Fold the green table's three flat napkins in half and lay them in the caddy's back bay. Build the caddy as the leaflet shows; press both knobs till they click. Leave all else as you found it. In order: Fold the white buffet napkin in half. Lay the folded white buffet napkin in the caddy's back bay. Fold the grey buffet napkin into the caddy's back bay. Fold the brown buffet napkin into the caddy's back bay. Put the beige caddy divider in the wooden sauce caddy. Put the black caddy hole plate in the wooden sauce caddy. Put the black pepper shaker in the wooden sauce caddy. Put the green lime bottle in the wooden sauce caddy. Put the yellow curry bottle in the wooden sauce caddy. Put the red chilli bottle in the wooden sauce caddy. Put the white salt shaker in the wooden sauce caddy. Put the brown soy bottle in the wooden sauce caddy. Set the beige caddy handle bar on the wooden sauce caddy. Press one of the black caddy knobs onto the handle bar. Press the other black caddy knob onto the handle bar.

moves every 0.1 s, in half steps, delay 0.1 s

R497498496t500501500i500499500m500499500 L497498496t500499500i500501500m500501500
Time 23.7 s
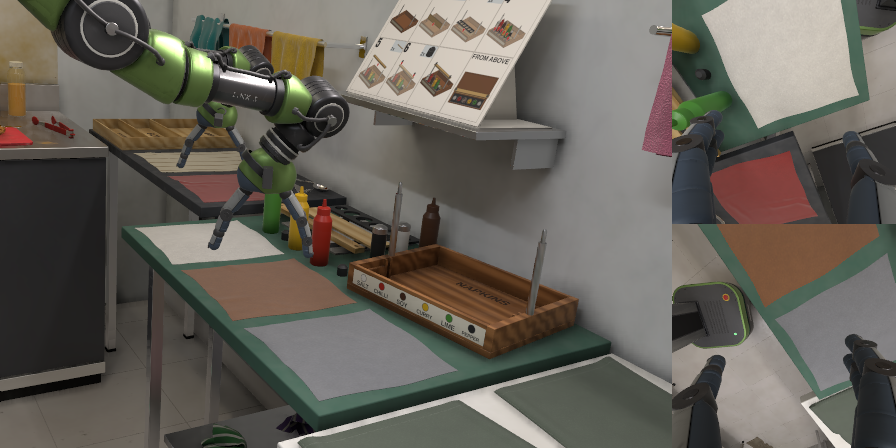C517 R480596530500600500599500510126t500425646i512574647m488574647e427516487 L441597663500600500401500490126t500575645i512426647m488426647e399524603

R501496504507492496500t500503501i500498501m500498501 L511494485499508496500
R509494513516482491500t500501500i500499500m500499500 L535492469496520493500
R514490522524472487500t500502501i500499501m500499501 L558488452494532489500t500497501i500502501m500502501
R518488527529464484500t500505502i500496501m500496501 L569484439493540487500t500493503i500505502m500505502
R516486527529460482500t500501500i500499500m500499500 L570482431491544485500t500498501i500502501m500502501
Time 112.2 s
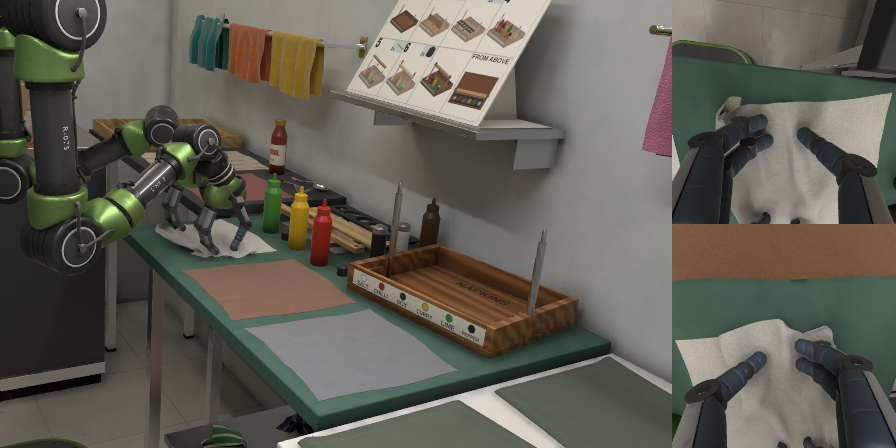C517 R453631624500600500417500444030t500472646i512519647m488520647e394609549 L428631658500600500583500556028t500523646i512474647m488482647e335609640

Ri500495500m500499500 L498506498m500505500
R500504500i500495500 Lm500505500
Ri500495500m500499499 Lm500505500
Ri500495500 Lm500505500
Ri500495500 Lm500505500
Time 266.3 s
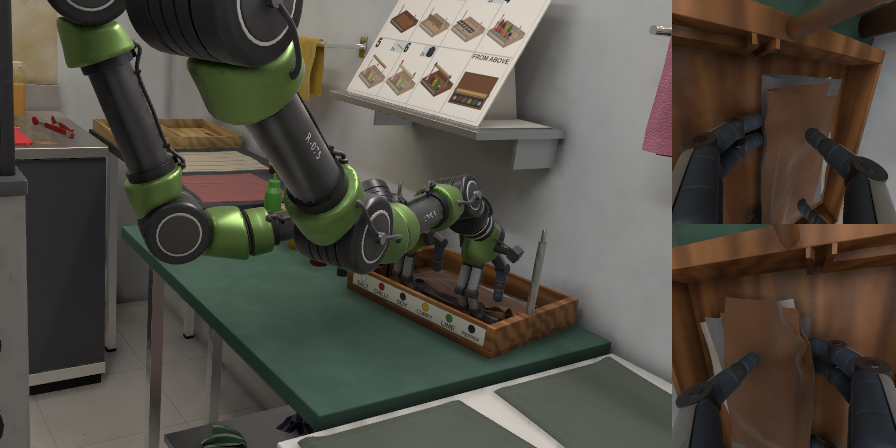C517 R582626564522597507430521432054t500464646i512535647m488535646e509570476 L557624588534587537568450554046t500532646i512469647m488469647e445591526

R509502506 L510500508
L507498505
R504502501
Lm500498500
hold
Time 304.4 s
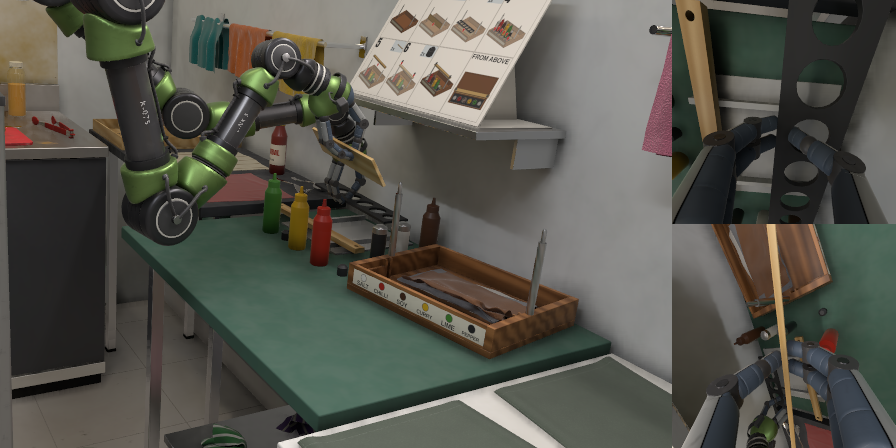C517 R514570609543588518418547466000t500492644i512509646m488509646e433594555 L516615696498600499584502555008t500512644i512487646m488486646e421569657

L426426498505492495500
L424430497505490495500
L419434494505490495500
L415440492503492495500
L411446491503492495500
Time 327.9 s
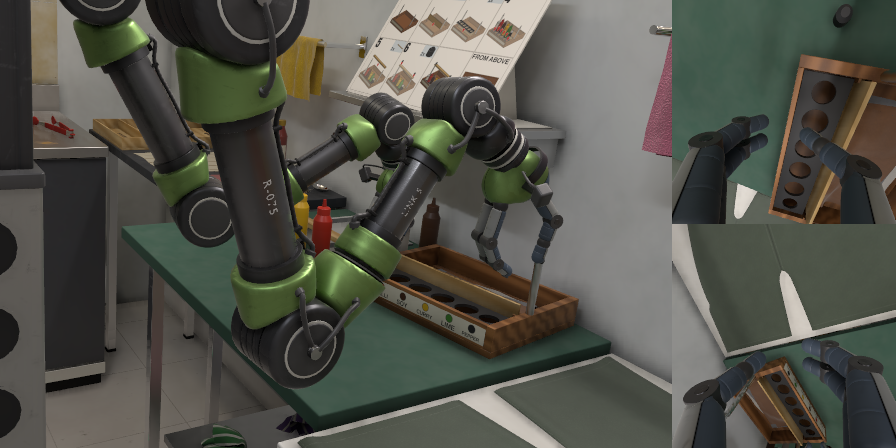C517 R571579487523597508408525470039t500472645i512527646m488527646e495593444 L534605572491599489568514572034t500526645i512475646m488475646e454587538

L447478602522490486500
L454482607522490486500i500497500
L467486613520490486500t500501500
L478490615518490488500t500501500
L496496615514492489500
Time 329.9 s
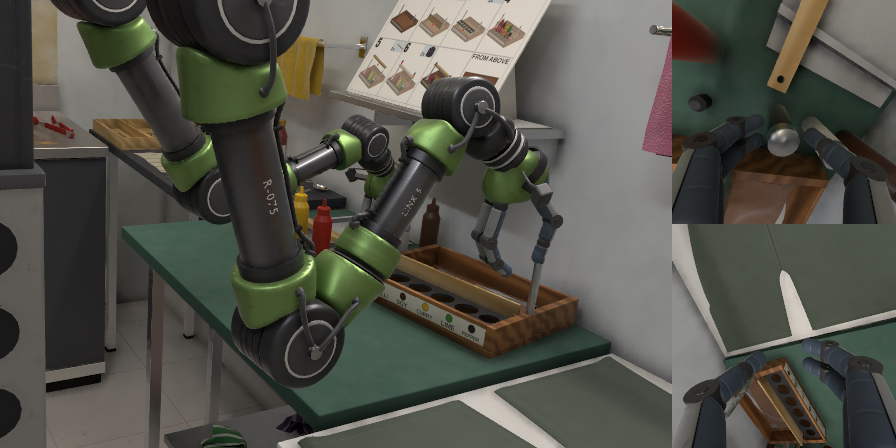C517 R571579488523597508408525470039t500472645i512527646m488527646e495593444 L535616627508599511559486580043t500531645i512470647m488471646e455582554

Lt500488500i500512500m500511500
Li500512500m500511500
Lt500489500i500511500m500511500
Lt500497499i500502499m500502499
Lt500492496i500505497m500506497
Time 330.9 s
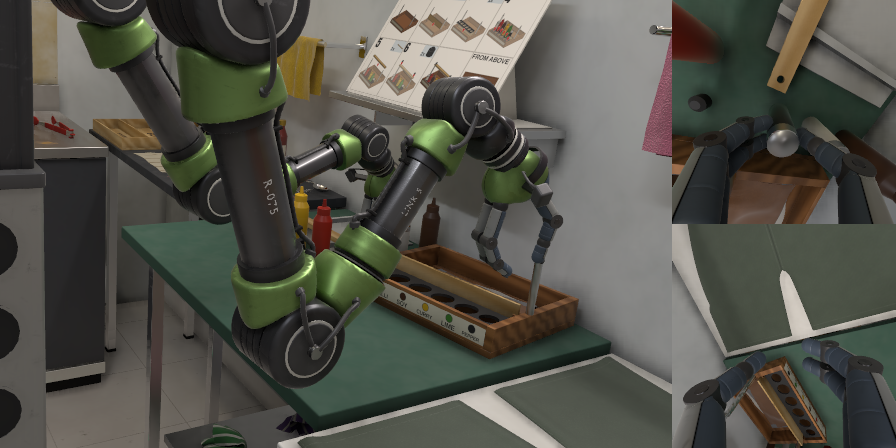C517 R571579488523597508408525470039t500472645i512527646m488527646e495593444 L535616627508599511559486580024t500520644i512480646m488479646e455582554

Lt500488496
hold
hold
L495482493
L487464484500498500500
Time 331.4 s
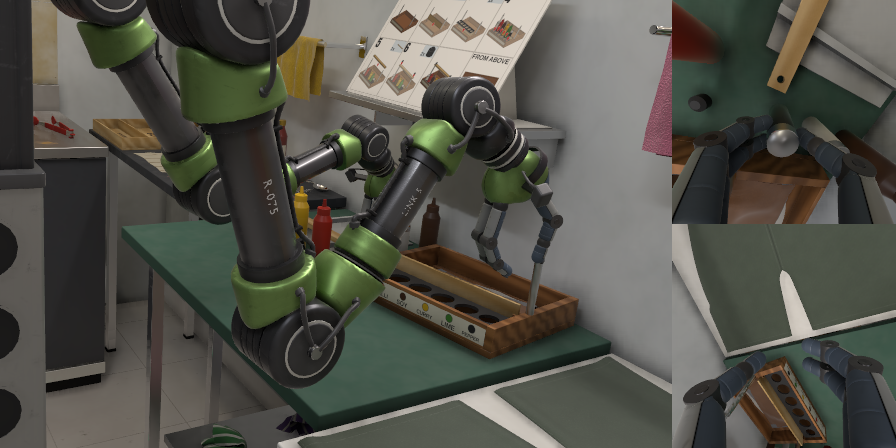C517 R571579488523597508408525470039t500472645i512527646m488527646e495593444 L535616627508599511559486580024t500520644i512480646m488479646e455582554

L471446465
L456438443500500500500
L444440423500504500500
L441446410500506500500
L445454399500506502500
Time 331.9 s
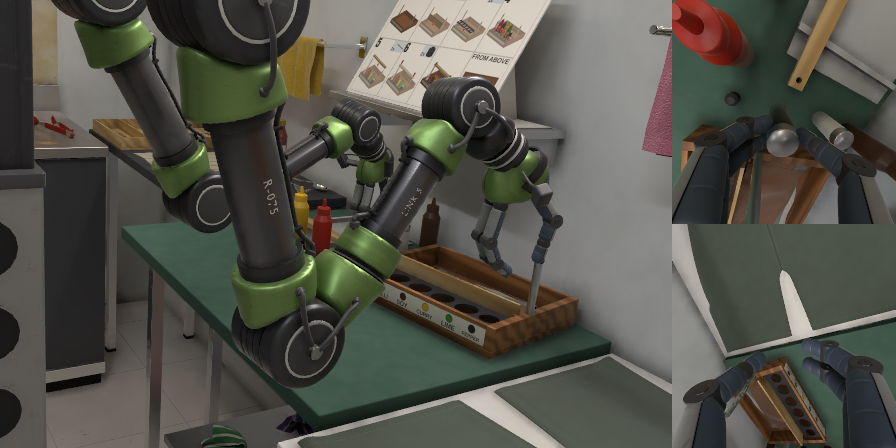C517 R571579488523597508408524470039t500472645i512527646m488527646e495593444 L529607619509599512559485580024t500520644i512480646m488479646e451585550

L454458393498508502500
L465464387498508502500
L477470382498508500500
L495476381498508500500
L511480382
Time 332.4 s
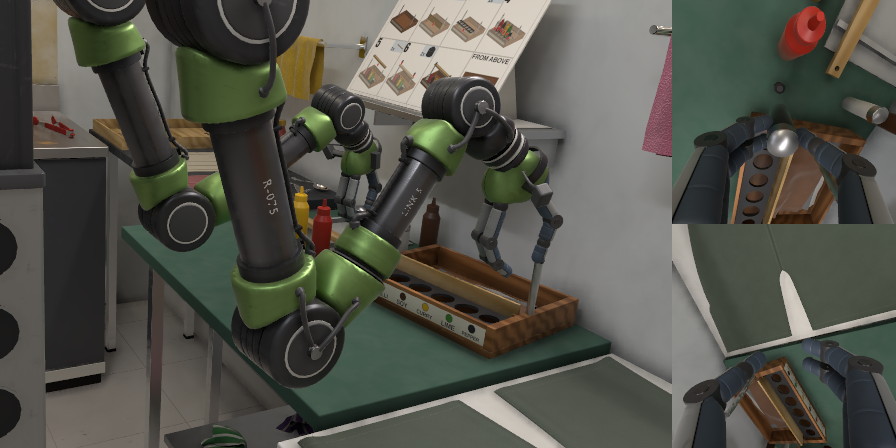C517 R571579488523597508408525470039t500472645i512527646m488527646e495593444 L522599599509599511563485577024t500520644i512480646m488479646e443591540

L533484387498508500500
L550488392500508500500
L563490396500508500500
L570492398500506500500
L572494400498506500500
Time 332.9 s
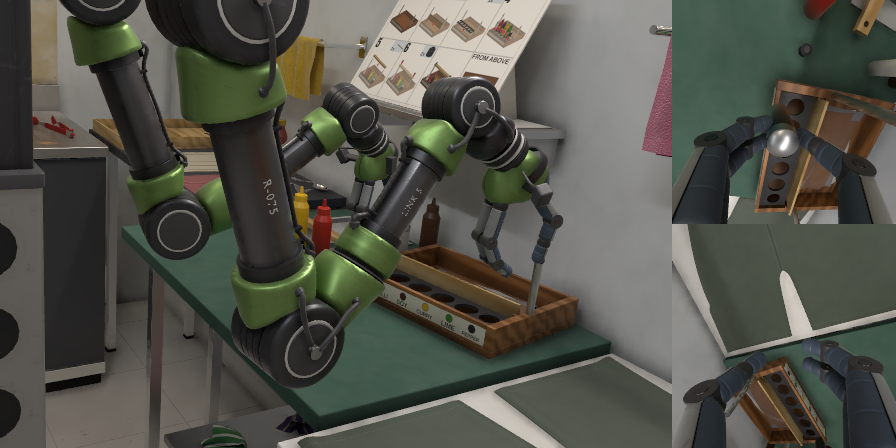C517 R571579488523597508408525470039t500472645i512527646m488527646e495593444 L528597580510599511566486574024t500520644i512480646m488479646e444592534

L575494404498506500500
L577494405500506500500
L577496407500506500500
L582498410500508500500
L587498415
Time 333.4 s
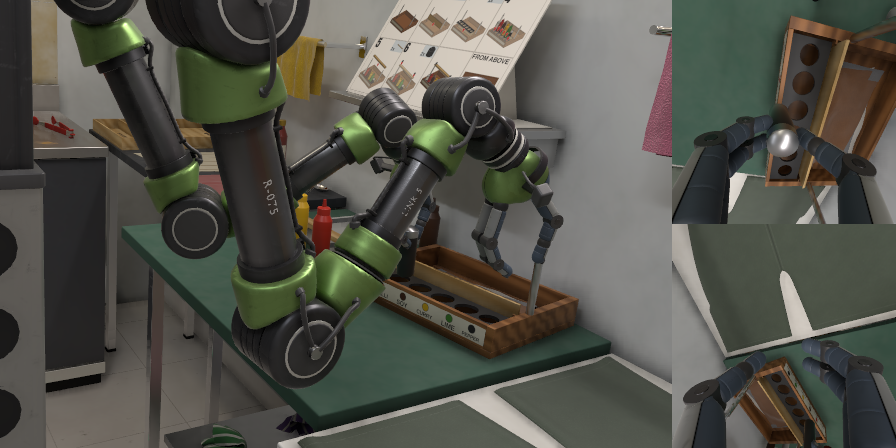C517 R571579488523597508408525470039t500472645i512527646m488527646e495593444 L544596559509599510569486571024t500520644i512480646m488479646e453589529

L593500422500508498500
L599502431500508498500
L602506439
L603508445500506498500
L595514455
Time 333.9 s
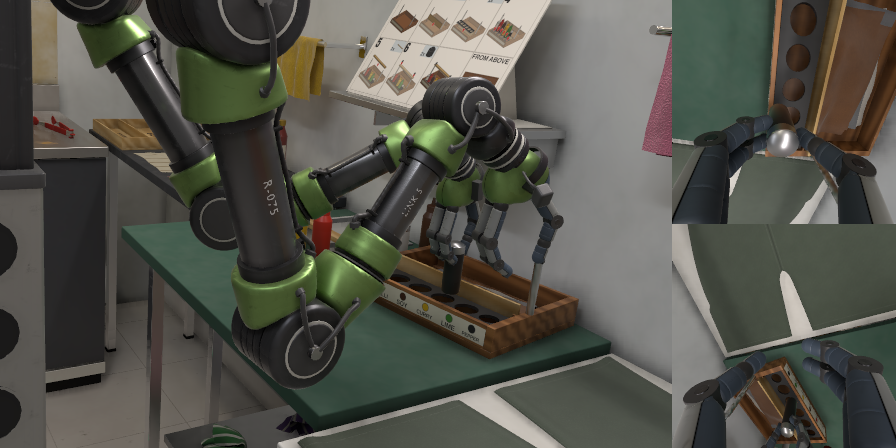C517 R571579487523597508408525470039t500472645i512527646m488527646e495593444 L563597545510599510573486567024t500520644i512480646m488479646e465583525

L582520463
L562524475
L542522484
L523516491
hold
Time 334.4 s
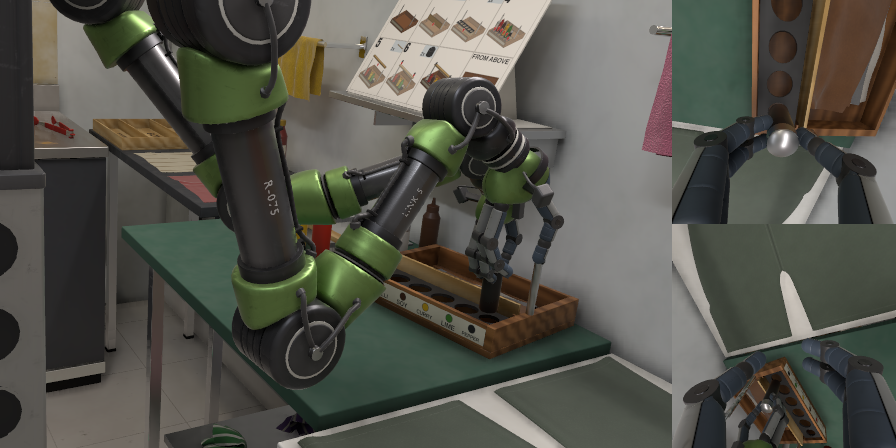C517 R571579487523597508408525470039t500472645i512527646m488527646e495593444 L576601539510599510573486567024t500520644i512480646m488479646e475576522

L502502500
hold
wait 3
L496498503
L496496503
Lt500489497i500512496m500513496
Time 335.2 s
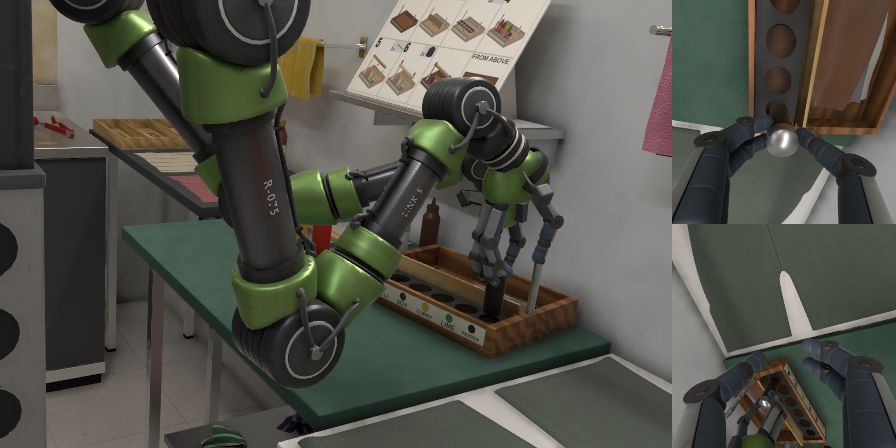C517 R571579487523597508408524470039t500472645i512527646m488527646e495593444 L578602539511599510573486566024t500520644i512480646m488479646e476575522

hold
hold
hold
L496500501498500502500
L496504499495500505500
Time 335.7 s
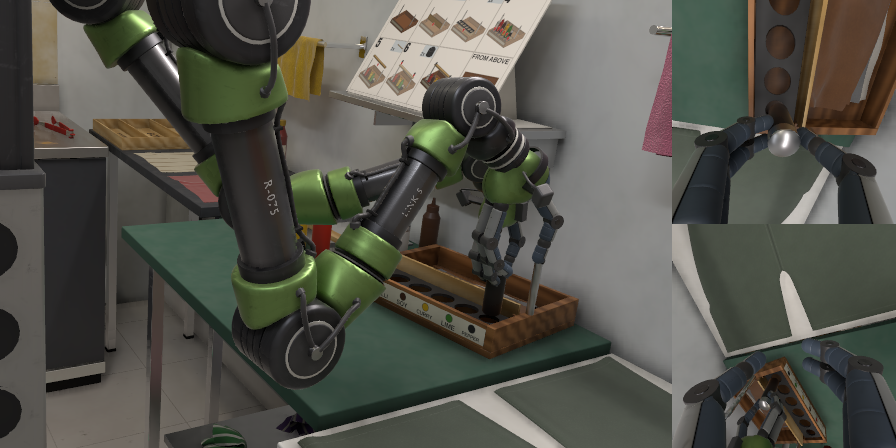C517 R571579487523597508408525470039t500472645i512527646m488527646e495593444 L578602539511599510573486566024t500521645i512480646m488479646e476575522

L494508499493502505500
L496510499
L496512501496500503500
L498514500
L498514500
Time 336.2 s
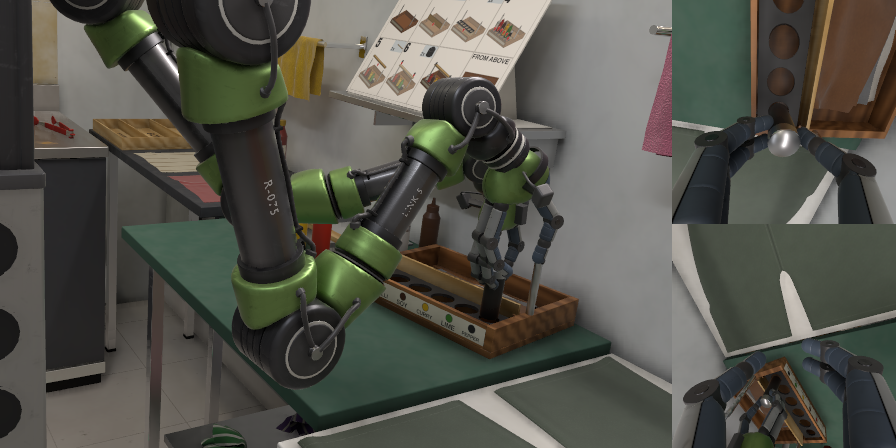C517 R571579487523597508408525470039t500472645i512527646m488527646e495593444 L577604539508599506574490566024t500521645i512480646m488480646e477574523

L498514500
L496514501
L496514501
L496514501
L498514500
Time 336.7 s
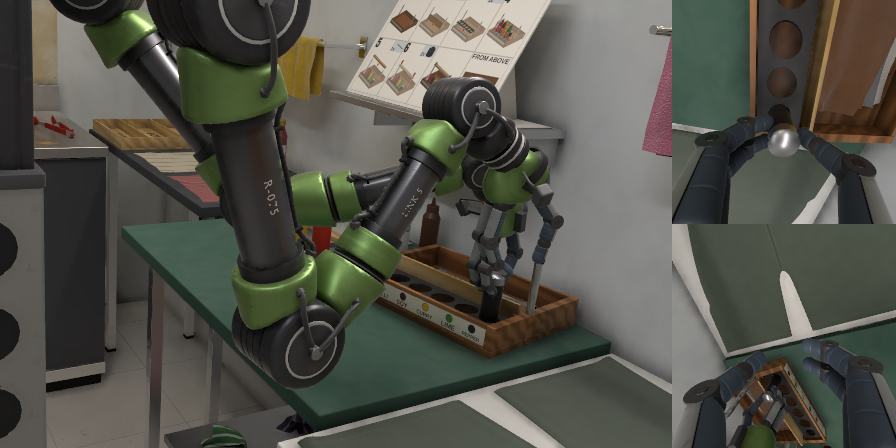C517 R571579487523597508408525470039t500472645i512527646m488527646e495593444 L577607539507600506574490567024t500521645i512480646m488480646e476575523

L498514500
L498514498
L498514498
L498514498
L498514500
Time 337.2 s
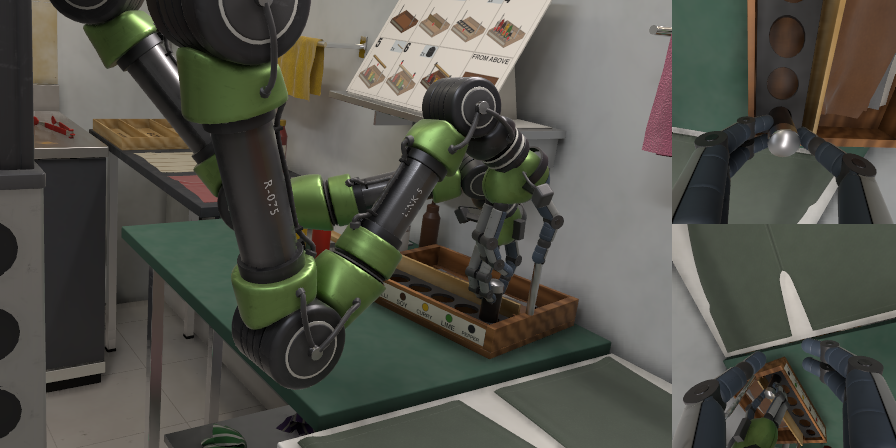C517 R571579487523597508408524470039t500472645i512527646m488527646e495593444 L577610539507600506574490567024t500521645i512480646m488480646e476575523

L498512500
L496510501
L496508501
L496506501
hold
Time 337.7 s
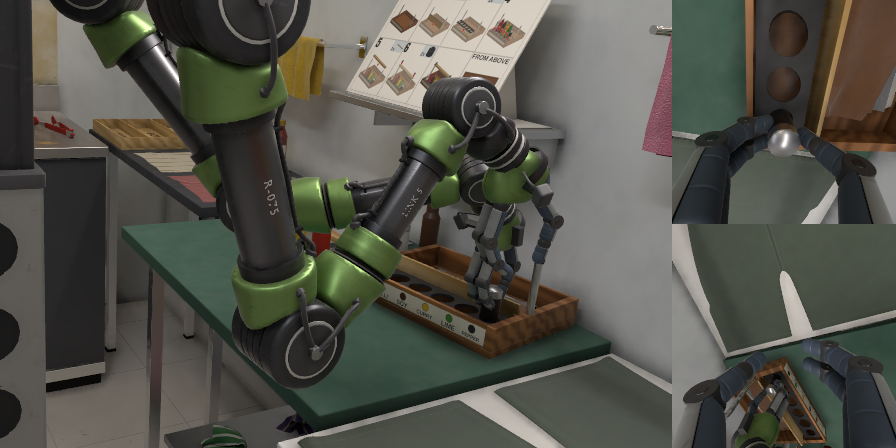C517 R571579487523597508408525470039t500472645i512527646m488527646e495593444 L577613539507600506574490567024t500521645i512480646m488480646e475576523

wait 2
L498500500
Lt500492498i500507498m500508498
Lt500498500i500502500m500502500
Lt500501500i500499500m500499500
Lt500502500i500498500m500498500
Lt500503500i500497500m500497500
L498500500t500505500i500494500m500495500
Lt500505500i500494500m500495500
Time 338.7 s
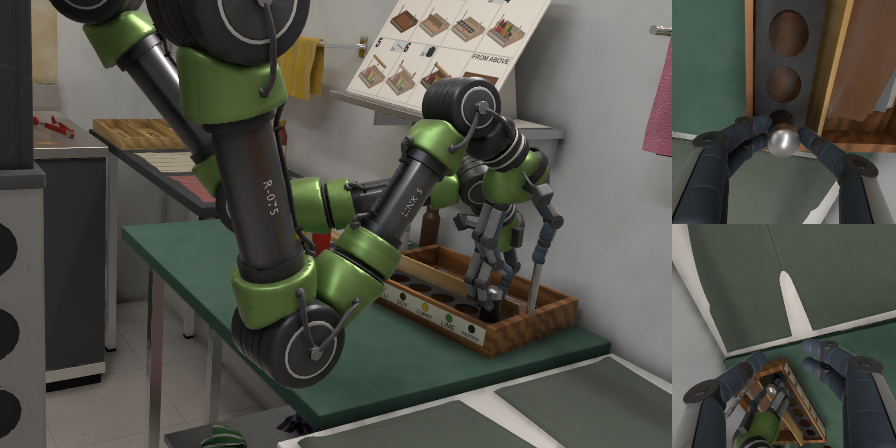C517 R571579487523597508408525470039t500472645i512527646m488527646e495593444 L577613539507600506574490567029t500523645i512478646m488477646e475576523

Li500496500m500497500
Lt500502500
hold
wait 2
L493478505t500501500i500499500m500499500
L486456511t500503500i500497500m500497500
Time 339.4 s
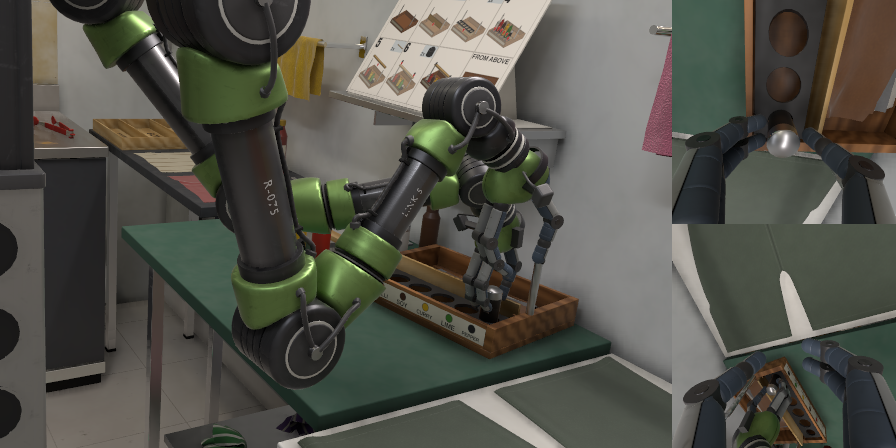C517 R571579487523597508408525470039t500472645i512527646m488527646e495593444 L577613539507600506574490567039t500528645i512473647m488473646e475576523

L463432528
L437424541500498500500t500503500i500497500m500497500
L411432554498494500500
L394444560498490500500t500502500i500498500m500498500
L385458570498488500500
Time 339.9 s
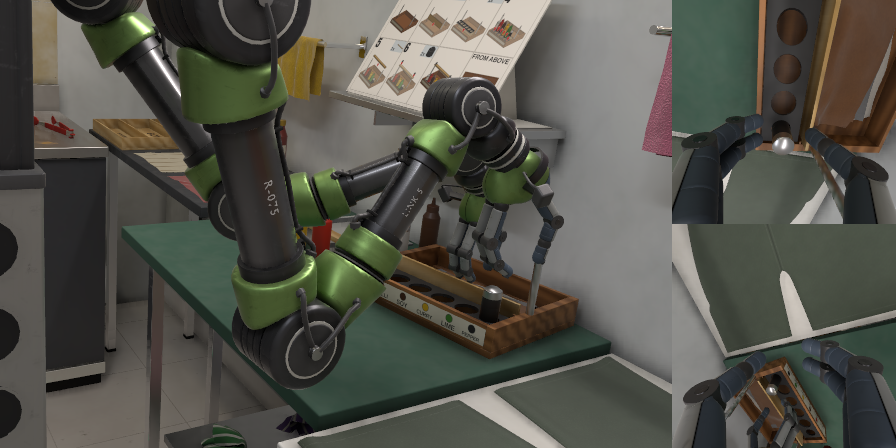C517 R571579487523597508408524470039t500472645i512527646m488527646e495593444 L568602545508600506573490568046t500532645i512469647m488469647e472579525

L385466576498486502500t500502500i500498500m500498500
L389472585498486502500
L392474591498484502500t500502500i500498500m500498500
L394476594498484502500
L397478598498482502500i500498500m500498500
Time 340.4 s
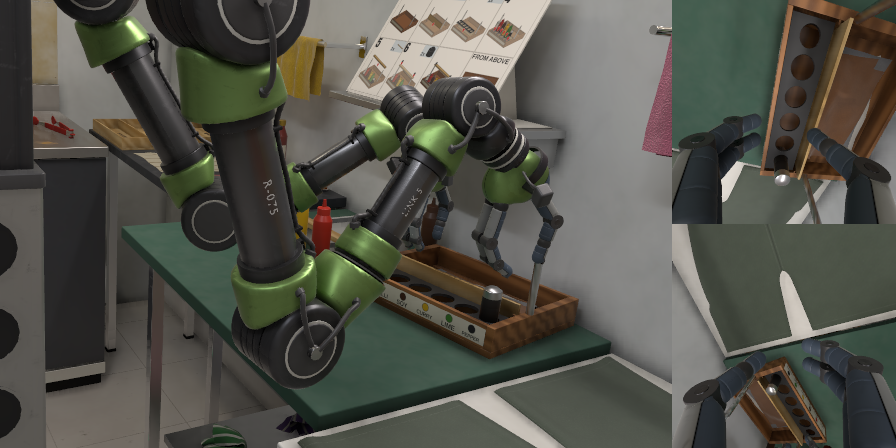C517 R571579487523597508408524470039t500472645i512527646m488527646e495593444 L547595561507600506566491574050t500534645i512467647m488467646e460586530

L398482600496482503500t500501500
L402482603498482502500t500501500
L405486605498482502500
L407486606498482502500
L410490610498480502500
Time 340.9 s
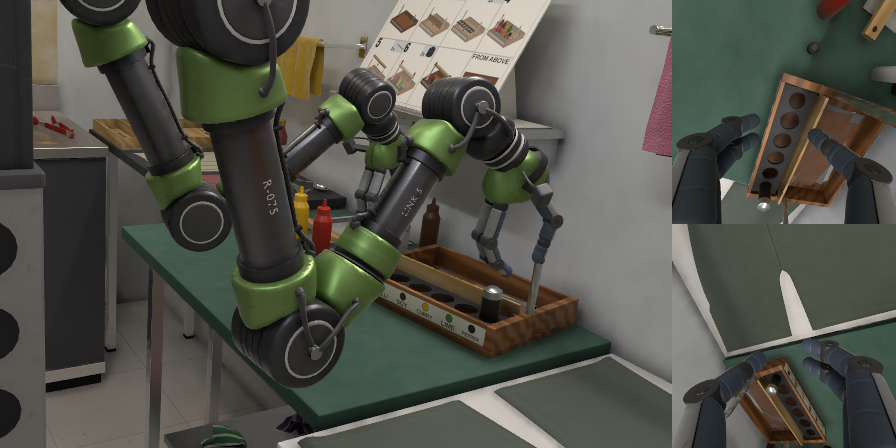C517 R571579488523597508408525470039t500472645i512527646m488527646e495593444 L529592581506600505557493582053t500535645i512466647m488466646e452589536

L414494613498480502500
L419496616498480502500
L421498618498482502500
L424498619498480502500
L424498619498480502500
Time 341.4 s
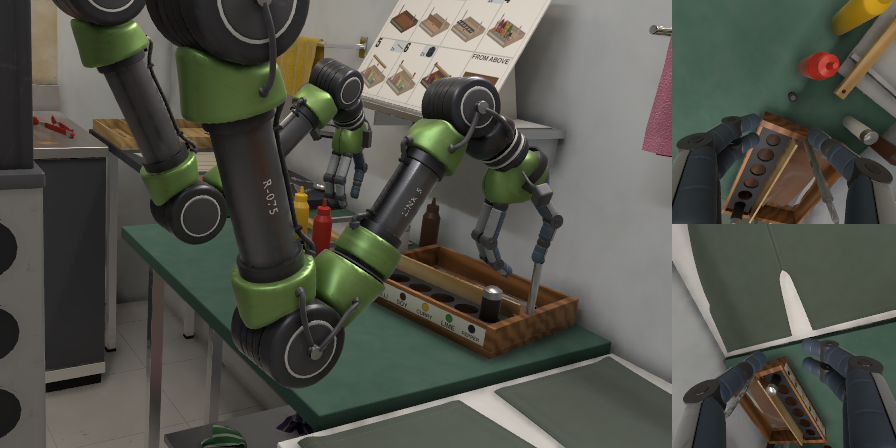C517 R571579488523597508408525470039t500472645i512527646m488527646e495593444 L513591603504600503546495588053t500535645i512466647m488466646e447589544

L426498621498480502500
L428498622498480502500
L428498622498480502500
L428498622498480502500
L428498620498480502500
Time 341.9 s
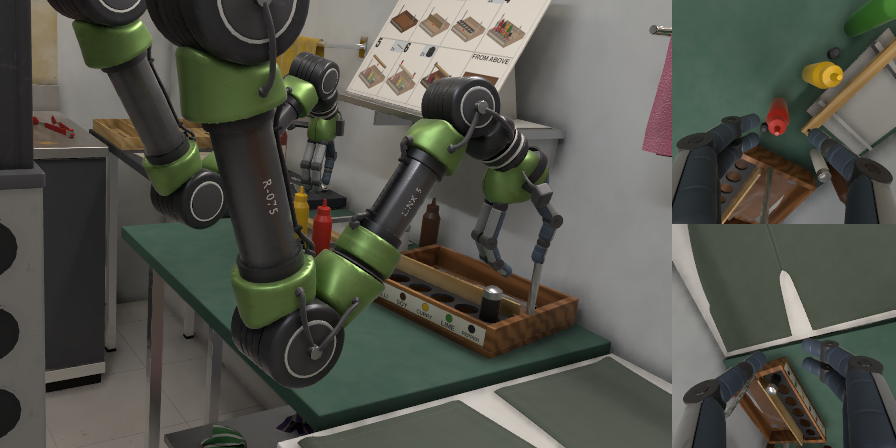C517 R571579488523597508408525470039t500472645i512527646m488527646e495593444 L500591626502600502534498594053t500535645i512466647m488466646e446586555

L430498622498482502500
L430498622500482500500
L430502622500484500500
L430510620500484500500
L432520618500486502500
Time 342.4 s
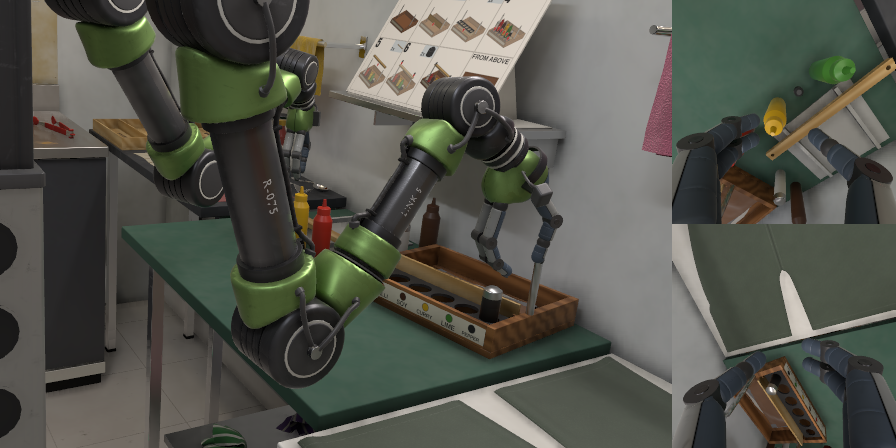C517 R571579488523597508408525470039t500472645i512527646m488527646e495593444 L487592650501600500523500597053t500535645i512466647m488466646e444580568

L437544604500488502500
L446566588
L463586558
L476590533502498500500
L489580515
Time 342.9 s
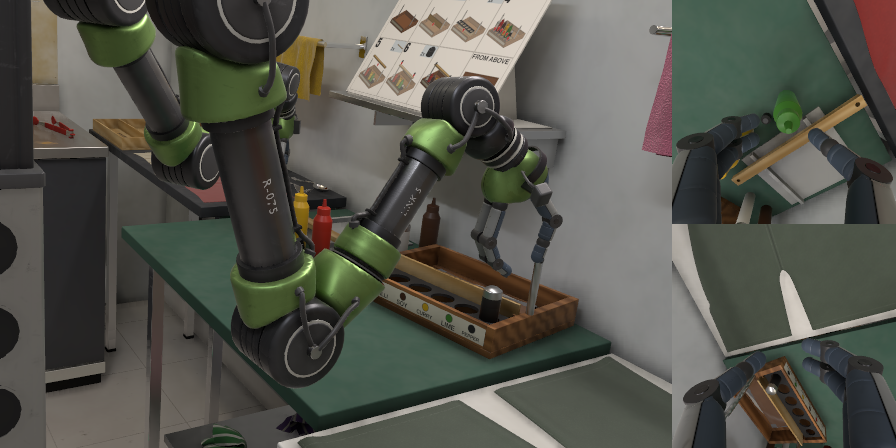C517 R570579488523597508408525470039t500472645i512527646m488527646e495593444 L476602669500600499516501599053t500535645i512466647m488466646e440575577

L496562503
L500536498
L499518496
hold
hold
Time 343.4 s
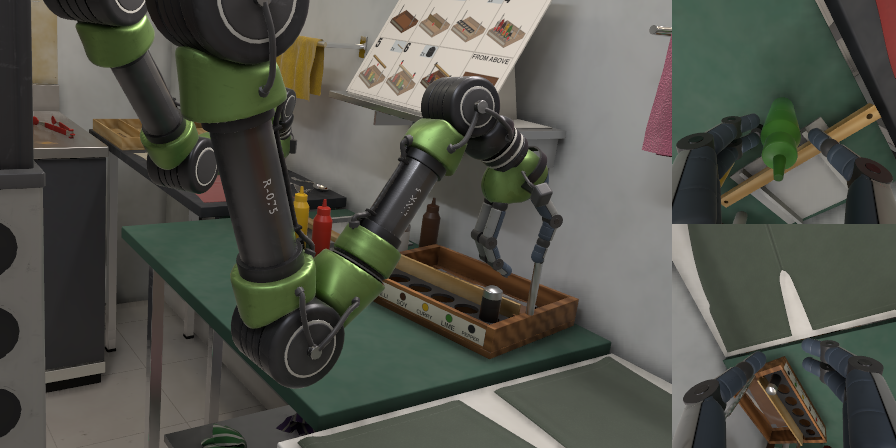C517 R570579488523597508408525470039t500472645i512527646m488527646e495593444 L475612670500600500516500599053t500535645i512466647m488466646e439577576

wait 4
L501496496
L503496493
hold
L501498496
hold
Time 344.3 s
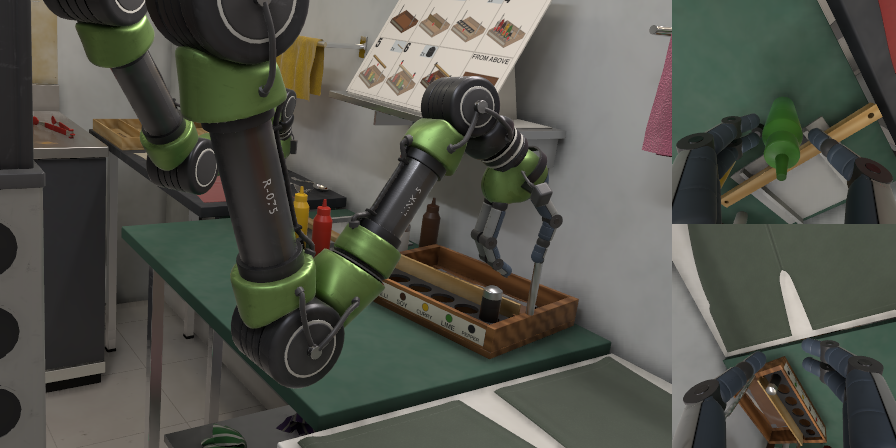C517 R570579488523597508408525470039t500472645i512527646m488527646e495593444 L476612670500600500516500599053t500535645i512466647m488466646e439577575

hold
L497496496t500498500i500501500m500501500
L495496495t500495500i500504500m500504500
Lt500493500i500507500m500507500
L495498497t500488500i500512500m500512500
Lt500489500i500512500m500512500
Lt500497499i500502499m500502499
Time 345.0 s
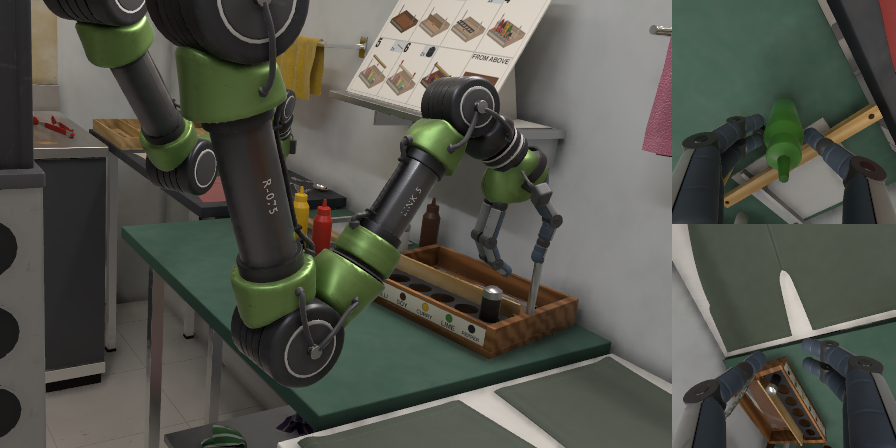C517 R570579488523597508408525470039t500472645i512527646m488527646e495593444 L475612669500600500516500599039t500528645i512472647m488472647e439577575

Lt500495498i500504499m500502499
Lt500489496i500507497m500505498
Li500508497m500507498
Lt500488497i500511497m500509498
hold
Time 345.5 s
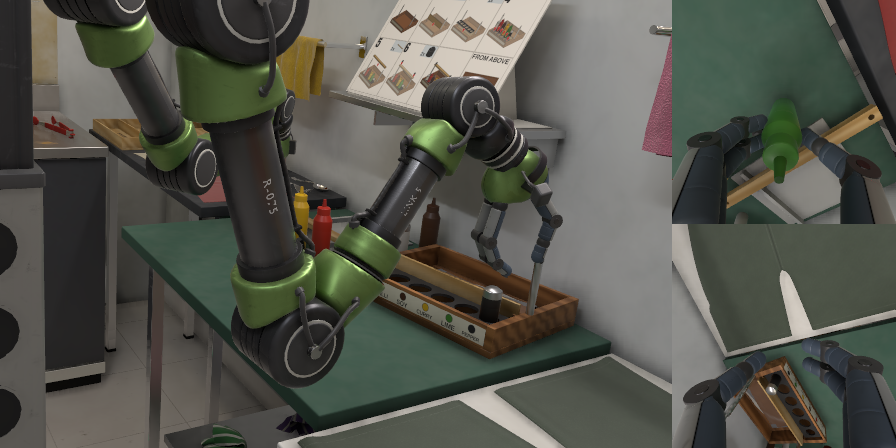C517 R570579488523597508408525470039t500472645i512527646m488527646e495593444 L475613669500600500516500599032t500524645i512474646m488476646e439577575

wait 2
L495480485
L490462469
L484446438
L479440406500502500500
L482446379500504500500
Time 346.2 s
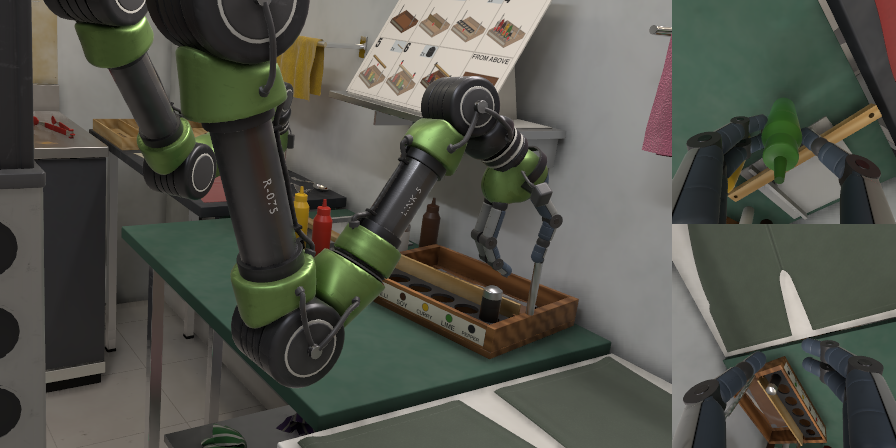C517 R570579488523597508408525470039t500472645i512527646m488527646e495593444 L474608665500600500516500599032t500524645i512474646m488476646e438579573

L492454367500506500500
L512462363498508500500
L532466365498512500500
L551470367498516500500
L561474367498520500500
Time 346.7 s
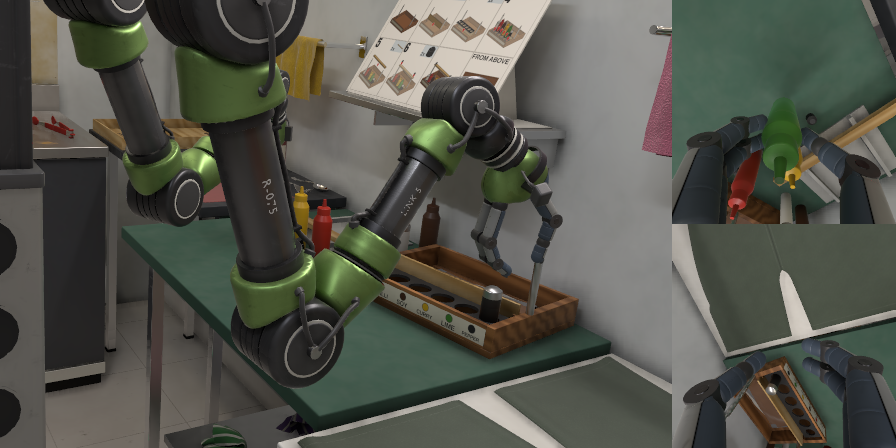C517 R570579488523597508408525470039t500472645i512527646m488527646e495593444 L475600640501600501521499598032t500524645i512474646m488476646e435587559

L566476369498524500500
L568480370498528500500
L570482372498530500500
L573484373498530500500
L577488377498528500500
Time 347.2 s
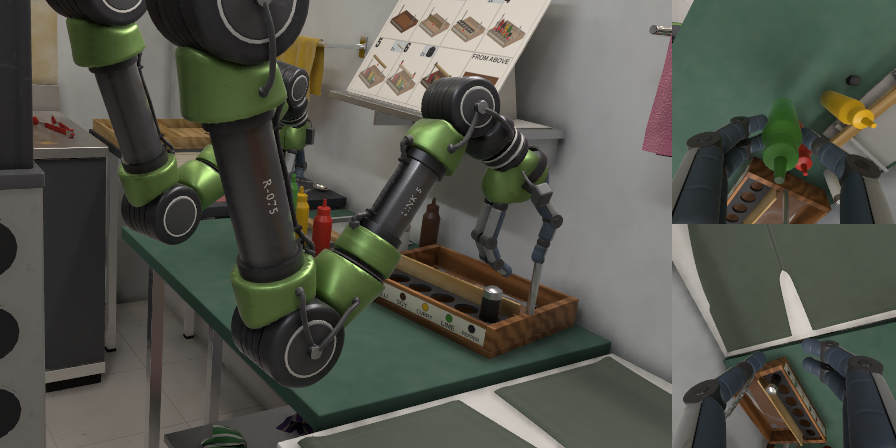C517 R571579488523597508408525470039t500472645i512527646m488527646e495593444 L487596616500600500537500593032t500524645i512474646m488476646e436591547

L580488380498526500500
L587490383500524500500
L592490388500522500500
L599492393500522498500
L604492400498522498500
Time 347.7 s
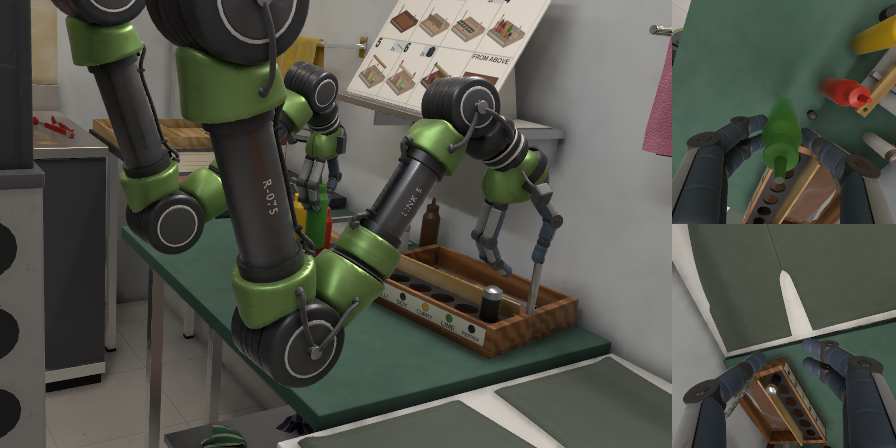C517 R571579488523597508408525470039t500472645i512527646m488527646e495593444 L504594593500600501552500586032t500524645i512474646m488476646e439592540

L607494403498522498500
L608494405498520500500
L610494407500518500500
L610496409500518500500
L613496412500518498500
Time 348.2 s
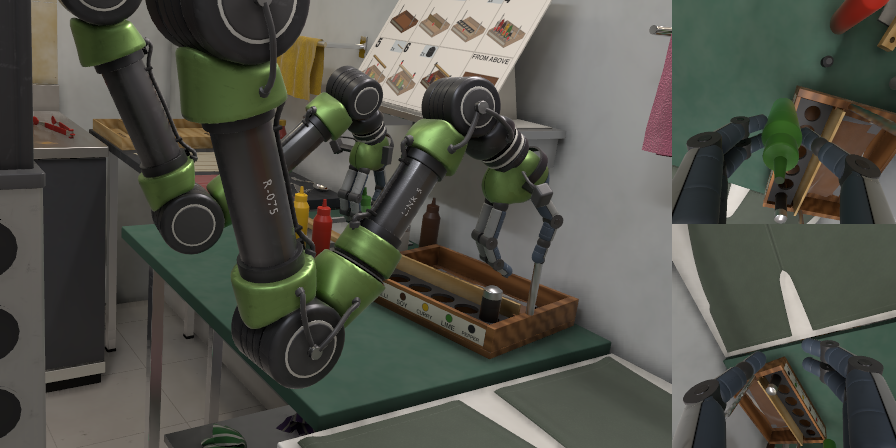C517 R571579488523597508408525470039t500472645i512527646m488527646e495593444 L524593575499600500563500578032t500524645i512474646m488476646e448590536

L616498416500518498500
L619498419500518498500
L621500423500516498500
L624500426500514498500
L623502431500510498500
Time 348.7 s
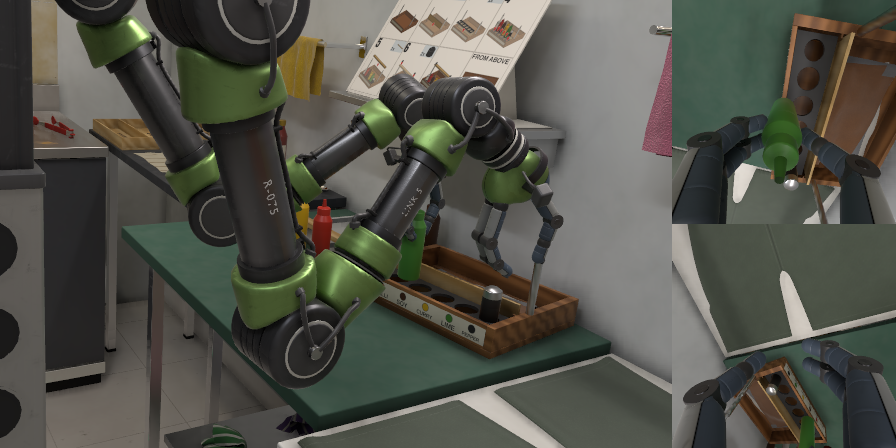C517 R571579488523597508408525470039t500472645i512527646m488527646e495593444 L547594559499600500571500570032t500524645i512474646m488476646e462584532

L613508441500508498500
L597516452
L573522465
L551522478
L528516488
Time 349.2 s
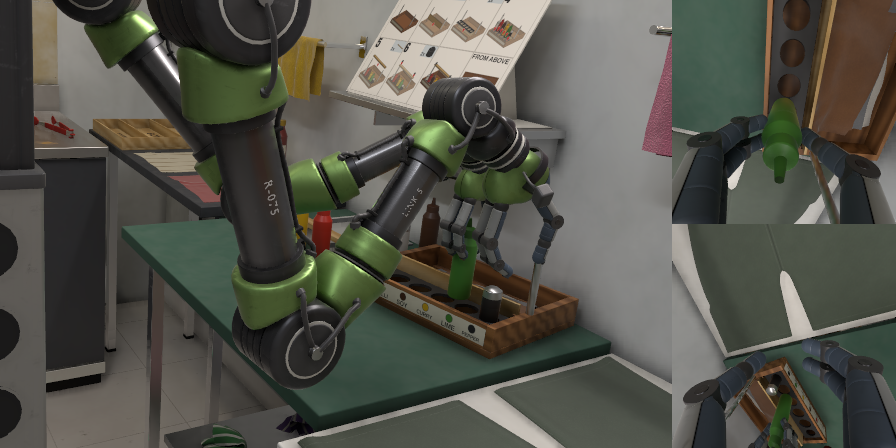C517 R571579487523597508408525470039t500472645i512527646m488527646e495593444 L567596549499600500574501567032t500524645i512474646m488476646e475576529

hold
hold
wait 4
L496500503
hold
hold
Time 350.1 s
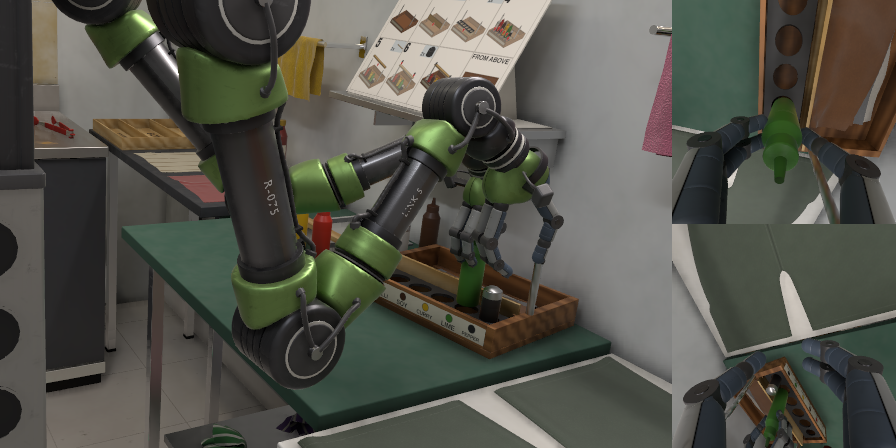C517 R571579487523597508408524470039t500472645i512527646m488527646e495593444 L570598548500600500574500567032t500524645i512474646m488476646e477574528

L496498501
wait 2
L498498498
L499500496498500502500
L499504496
L499508496
L500512498500500502500
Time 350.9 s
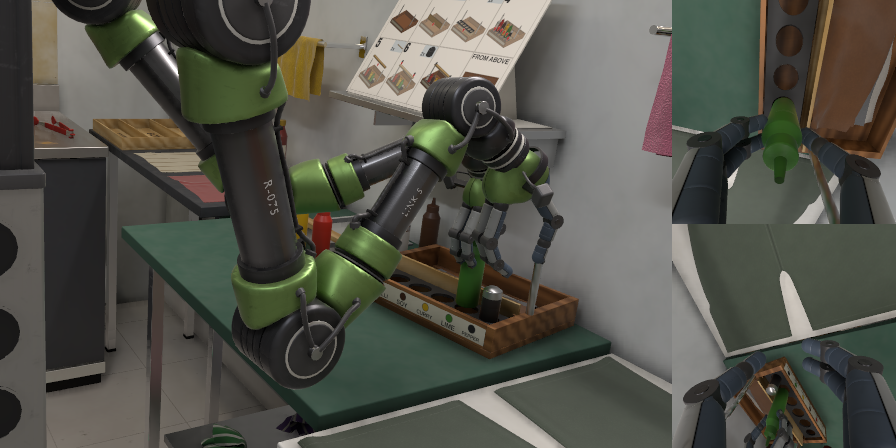C517 R571579487523597508408525470039t500472645i512527646m488527646e495593444 L570599548499600500574501567032t500524645i512474646m488476646e477574528

L498512498
L498514500
L498514500
L498514500
L498514500
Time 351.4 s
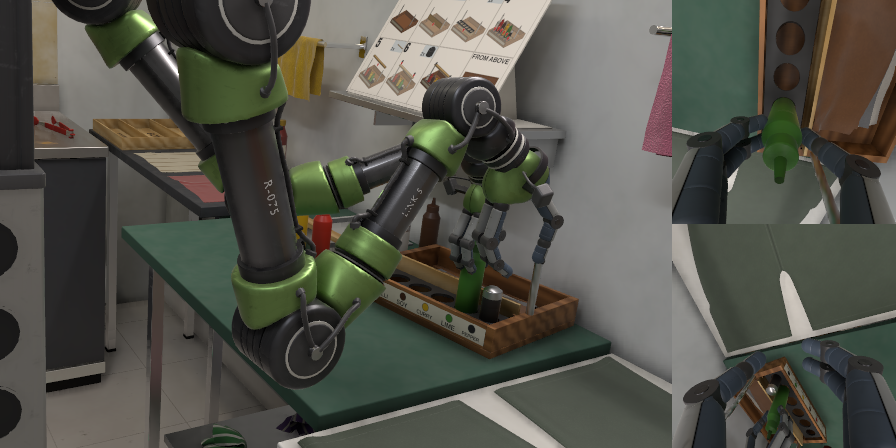C517 R571579487523597508408525470039t500472645i512527646m488527646e495593444 L570602548498600500574501567032t500524645i512474646m488476646e477574528

L496514499
L496514499
L496514499
L498514500
L498514500
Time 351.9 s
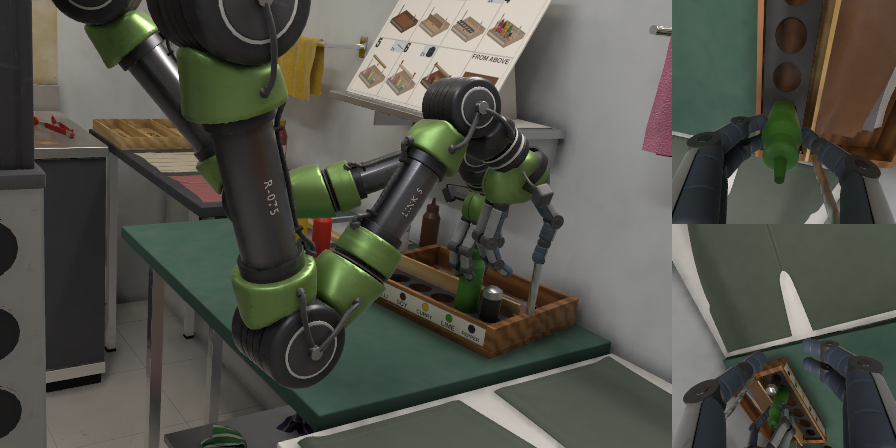C517 R571579487523597508408525470039t500472645i512527646m488527646e495593444 L570605547498600500574501567032t500524645i512474646m488476646e476575528

L498514500
L498512500
L498510500
L498508500
L498506500
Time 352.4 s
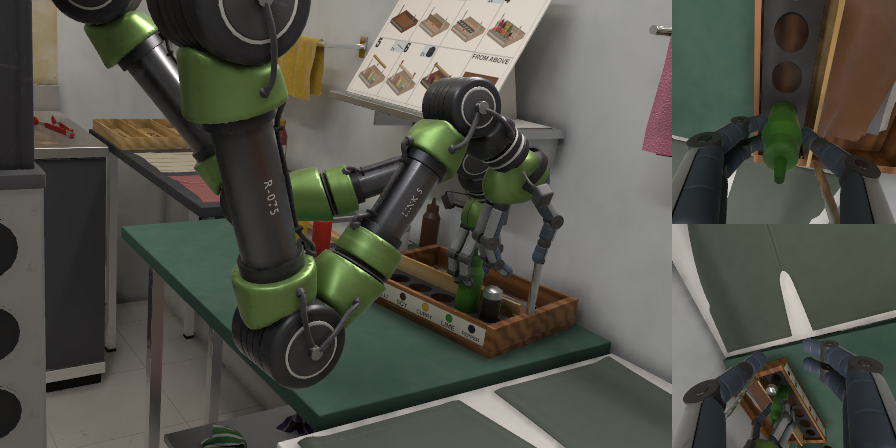C517 R571579487523597508408524470039t500472645i512527646m488527646e495593444 L570608548498600500574502567032t500524645i512474646m488476646e475576528

L498506498
hold
hold
hold
Lt500493498i500507498m500506498
